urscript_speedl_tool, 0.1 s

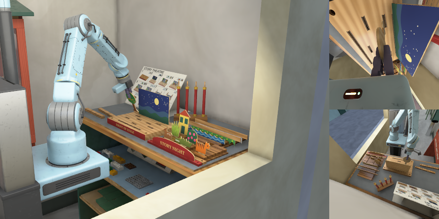R -178 432 1746, 29 93 23, 70 -37 61, 3. Camera 603, 0 28 96, 100 -1 0

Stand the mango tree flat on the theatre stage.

speedl(in_tool([0.009, -0.008, 0.009, 0.00, 0.00, 0.00]), a=5)
rq_move(255)
